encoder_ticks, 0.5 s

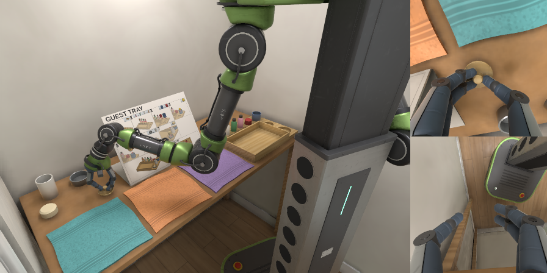R joints 9 -51 133 -38 -65 -108, 167 -296 -12, 0 0 -100, -34 94 0, 55, tips 0 -37 146, 12 36 147, -12 36 147. L joints 57 11 95 -21 -72 -147, 322 668 32, 0 0 -100, 1 100 0, 8, tips 0 15 145, 12 -12 147, -12 -10 146. Torso joints 638. Base. Camera -519 574 677, 81 -32 -50, -38 -93 -2
2149,1462,3565,1614,1304,822,55,0,-37,146,12,36,147,-12,36,147,2699,2170,3131,1807,1232,372,8,0,15,145,12,-12,147,-12,-10,146,638,0,0,2048

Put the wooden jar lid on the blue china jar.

2149,1462,3565,1614,1304,822,55,0,-37,146,12,36,146,-12,36,146,2701,2180,3188,1815,1169,345,0,0,9,143,12,-6,145,-12,-6,144,638,0,0,2048
